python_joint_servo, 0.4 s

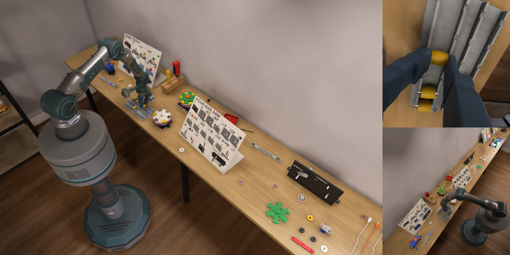R joints 38 75 80 5 34 -78, 479 -332 851, -10 14 -99, -59 79 17, 24. Torso joints 427. Base. Camera -943 -486 2235, 64 -9 -77, -16 -99 -1
arm.servo_j([0.658, 1.305, 1.402, 0.083, 0.599, -1.369])
arm.gripper.move(0.024)
torso.move(0.427)
base.move(0.000, 0.000, 0.000)

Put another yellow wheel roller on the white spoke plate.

arm.servo_j([0.659, 1.293, 1.417, 0.087, 0.593, -1.374])
arm.gripper.move(0.000)
